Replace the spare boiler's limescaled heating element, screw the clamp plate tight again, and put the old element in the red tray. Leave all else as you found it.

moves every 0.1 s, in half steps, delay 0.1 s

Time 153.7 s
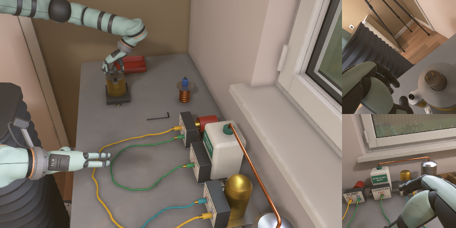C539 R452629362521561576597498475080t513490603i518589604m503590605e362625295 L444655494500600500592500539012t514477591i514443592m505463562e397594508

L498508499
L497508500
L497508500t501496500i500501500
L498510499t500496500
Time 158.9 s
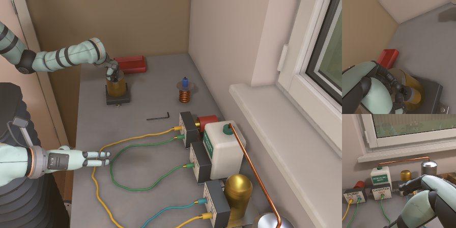C539 R452628363521562576597498475080t513490603i518589604m503590605e362625295 L443661495500600499471500404000t511468589i515450591m505464559e364636486

Lt500499499m500500502
Lm500500502
Lt499497500
hold
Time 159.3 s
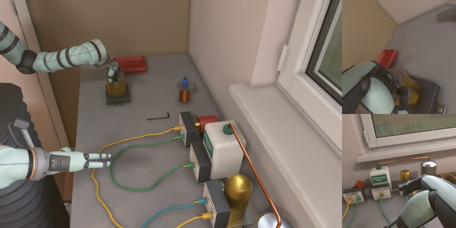C539 R453629362521561576597498475080t513490603i518589604m503590605e362625295 L443661494500600500471500404007t515475591i515448592m505464561e365636486

hold
hold
hold
L499496502
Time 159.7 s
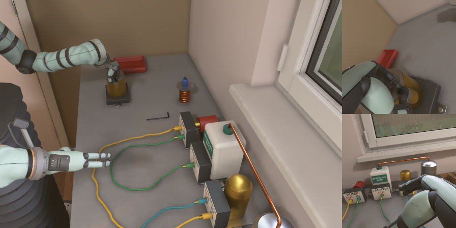C539 R453629362521561576597498475080t513490603i518589604m503590605e362625295 L443661494500600500471500404006t515474591i515448592m505464562e365636486

L499496504
hold
hold
hold
L500496500500548500500e473476574
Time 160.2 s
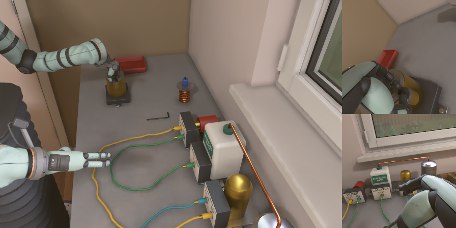C539 R452629362521561576597498475080t513490603i518589604m503590605e362625295 L443661495500600500471500404006t515474591i515448592m505464562e365636486

L500496500500598500500
L494498501499618502500
L496498502497620500500
L497498500497620500500
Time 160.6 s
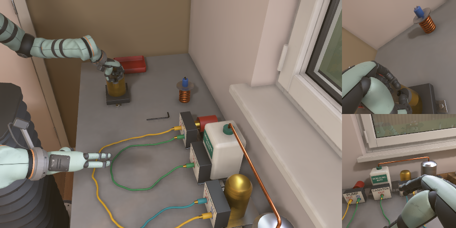C539 R452629362521561576597498475080t513490603i518589604m503590605e362625295 L444661495500600501423500436006t515474591i515448591m505464562e357626508

L498498499497620500500
L500496500497618500500
L500494503497614500500
L502492504496612499500e541454515
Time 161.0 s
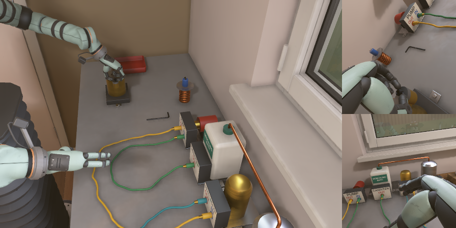C539 R452629363521561576597498475080t513490603i518589604m503590605e362625295 L444662495499600501402499520006t515474591i515448591m505464562e354606526

L503492502496612499500e550492492
L501494498497614500500
L501494496497614500500i500501500
L502492494497580498500t500497500i500505500
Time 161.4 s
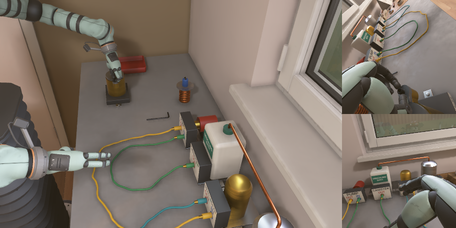C539 R452629363521562576597498475080t513490603i518589604m503590605e362625295 L444662495499600501450499586006t515474591i515448591m505464562e365601526

L501494496498532499500t500497500
Lt500496500i501505500
Li501505500
Lt500500499i500502499
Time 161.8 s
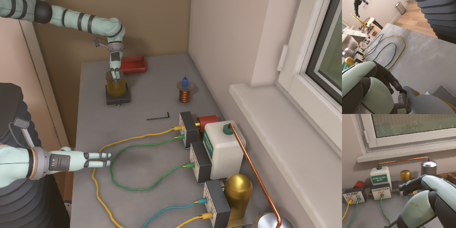C539 R453629363521561576597498475080t513490603i518589604m503590605e362625295 L445661495500600500483500599001t515471591i515452592m505464562e373601523

Lt501495496i501506496m500500498
Lt502490493i502510492m500500497
L497498500t502488493i503512492
Lt502487493m500500497
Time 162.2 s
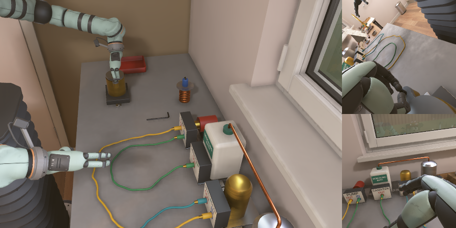C539 R453629362521561576597498475080t513490603i518589604m503590605e362625295 L445661495500600500483500598000t515470590i516453591m505464561e373601523

Li502513492m500500497
L497498500500502500500
Lm500500497
Li503513491
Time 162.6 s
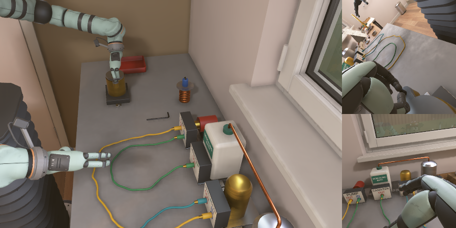C539 R452629362521561576597498475080t513490603i518589604m503590605e362625295 L445661495500600500483500599000t514470590i515453591m505464557e373601523

L497498500500496500500
L496498502500458500500m500499498
L496500502503412500500
L493500502501390498500
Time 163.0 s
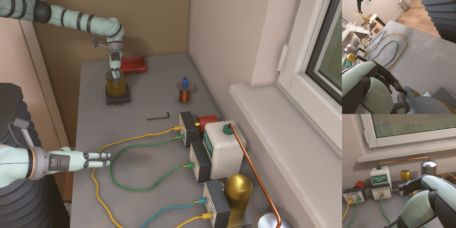C539 R453629362521561576597498475080t513490603i518589604m503590605e362625295 L445661495500600500478500598000t514470590i516453591m505464555e370601524

L493500502500388497500
L493500500498392499500e449514505
L494500495498396499500e454554481
L494500495498392499500e467576461
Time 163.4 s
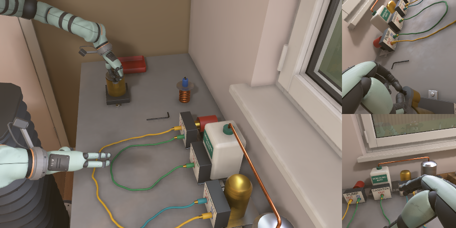C539 R452629362521561576597498475080t513490603i518589604m503590605e362625295 L444661495499600501415499553000t512469589i515453591m505463553e357600528

L494500495500386497500e484588444
L495498494501382498500
L494498491501380498500
L497496488502380497500t506489494i503513492m500499499
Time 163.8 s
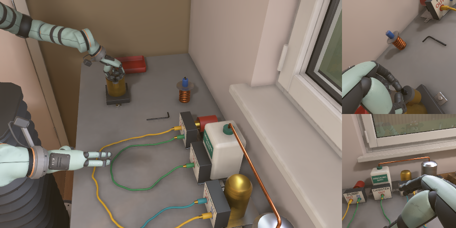C539 R452629363521562576597498475080t513490603i518589604m503590605e362625295 L444661496499600499407499463000t510467588i516454591m505463553e354617518

L498496486502380497500
L499498484503404500500t505493497i502511494
L501498486502452501500t504499499i501504498m500501504
L502498487502486501500t502507502i499495501m500503505
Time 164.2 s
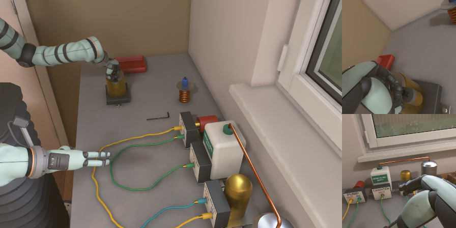C539 R452628363521562576597498475080t513490603i518589604m503590605e362625295 L443661496500600500466500406000t511463587i516456589m505462553e363634491

L502500487t502510503i498492502m500500507
Lt503512504i498492502m500500505
Lt505511504m500500502
Lt504505502m500500502
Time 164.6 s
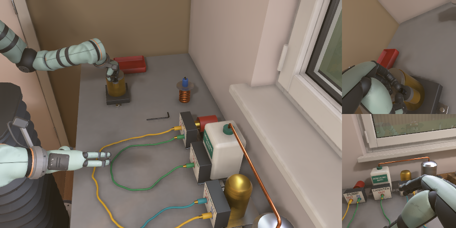C539 R452629363521561576597498475080t513490603i518589604m503590605e362625295 L443661495500600500471500404002t512471590i515449591m506463560e365635487

Lt502500500m500500502
hold
hold
hold
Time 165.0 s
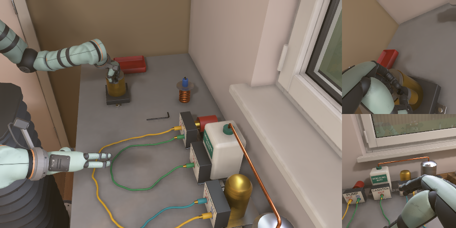C539 R453629362521561576597498475080t513490603i518589604m503590605e362625295 L443661494500600500471500404007t515475591i515447591m506464562e365635487

hold
L499470502500502500500
L499444502500508500500
L496444505498528499500e496488532
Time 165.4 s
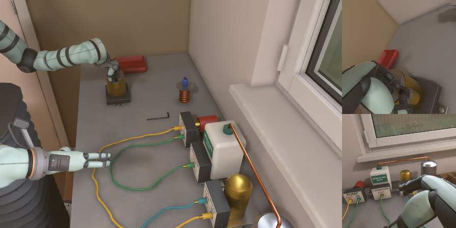C539 R453629362521561576597498475080t513490603i518589604m503590605e362625295 L443659495500600500471500404006t515474591i515447591m506464562e365635487

L496454512500552500500
L496472519500576500500
L493490522499592502500
L492498524499598502500
